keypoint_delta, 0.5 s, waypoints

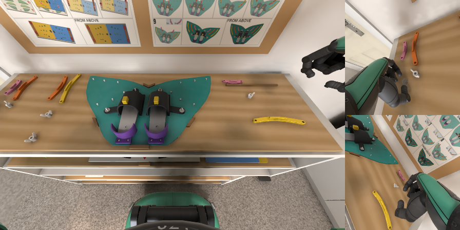R 351 208 241, -1 100 0, -52 0 85, 14, tips 17 26 107, 17 68 108, 7 43 74, -10 40 66, -21 39 59. L -650 363 281, 0 100 0, 50 0 -86, 15, tips 17 -26 106, 17 -68 108, 6 -43 75, -10 -41 66, -21 -39 60. Base. Head 0 43. Camera 387, 0 82 57, 100 0 0

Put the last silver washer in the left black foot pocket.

R500500500503500496498500504t500499500i500501500m500500500r500500500l500500500 L500514500502500497497500505t500500500i500500500m500500500l500500500 E500499
